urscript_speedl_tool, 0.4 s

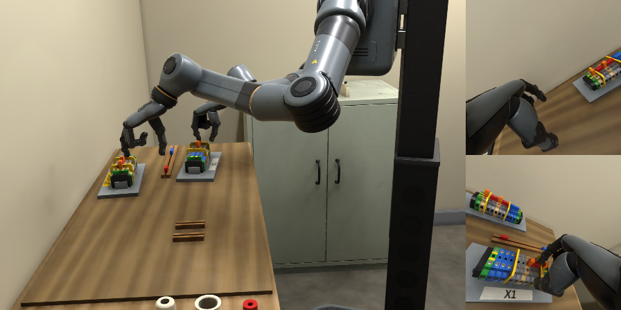R -106 441 1466, -8 100 5, -88 -10 46, 14, tips 17 26 123, 25 67 125, 6 44 75, -13 40 66. L -237 373 1131, -1 100 0, 99 1 15, 46, tips 16 -3 123, 27 -89 125, 6 -44 74, -13 -40 66. Base. Camera 546, -1 33 94, 100 5 0

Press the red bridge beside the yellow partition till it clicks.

speedl(in_tool([0.000, -0.006, 0.027, 0.00, 0.00, 0.00]), a=5) # right
rq_move(219) # right
set_thumb([0.000, 0.000, 0.000]) # right
set_index([0.000, 0.000, 0.000]) # right
set_middle([0.000, 0.000, 0.000]) # right
set_ring([0.000, 0.000, 0.000]) # right
speedl(in_tool([0.000, 0.000, 0.000, 0.00, 0.00, 0.00]), a=5) # left
rq_move(131) # left
set_thumb([0.000, 0.000, 0.000]) # left
set_index([0.000, 0.000, 0.000]) # left
set_middle([0.000, 0.000, 0.000]) # left
set_ring([0.000, 0.000, 0.000]) # left
set_base([0.000, 0.000, 0.000])
